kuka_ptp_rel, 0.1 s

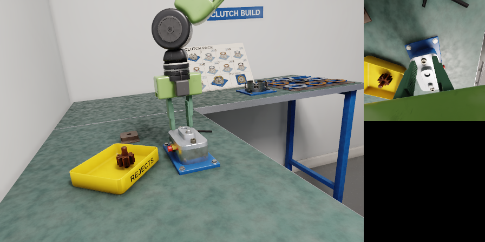R joints 2 45 86 0 49 67, 957 -28 60, 0 0 -100, -93 -37 0, 36. Torso joints 595. Base. Camera 886 571 260, 11 -95 -29, -99 -9 -8

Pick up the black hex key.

PTP_REL {A1 0.55, A2 -0.42, A3 -0.35, A4 0.03, A5 0.87, A6 -4.06}
